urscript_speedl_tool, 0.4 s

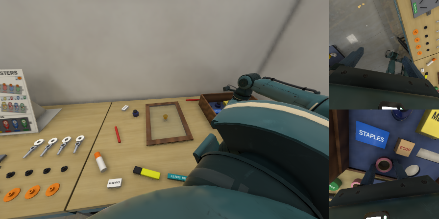R 350 408 428, 0 100 0, 81 0 59, 49. L -594 150 -121, 0 100 0, 54 0 84, 110. Base. Head -45 39. Camera 437, 0 64 77, 100 0 0

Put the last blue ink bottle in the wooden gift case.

speedl(in_tool([0.037, -0.042, -0.134, 0.00, 0.00, -0.01]), a=5) # right
rq_move(141) # right
speedl(in_tool([0.000, 0.000, 0.000, 0.00, 0.00, 0.00]), a=5) # left
rq_move(0) # left
set_base([0.000, 0.000, 0.000])
set_head([0.00, 0.00])
